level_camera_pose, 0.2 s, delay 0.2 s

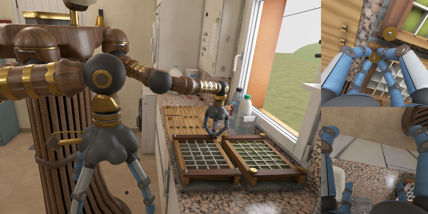R -105 374 411, 0 100 0, 45 0 89, 195, tips 0 -110 179, 109 0 179, 0 109 179, -109 0 179. L 349 584 1143, 0 100 0, 93 0 -36, 24, tips 0 22 179, 22 0 180, 0 -22 179, -21 0 179. Base. Camera 697, 1 35 94, 100 -4 0
R474593353500600500545500589195t500500500i500500500m500500500r500500500 L587646536500600500593500464024t500500500i500500500m500500500r500500500 B500500500

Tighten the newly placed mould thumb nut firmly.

L587646536500600500541500409008t500490495i485501491m501514492r514499492
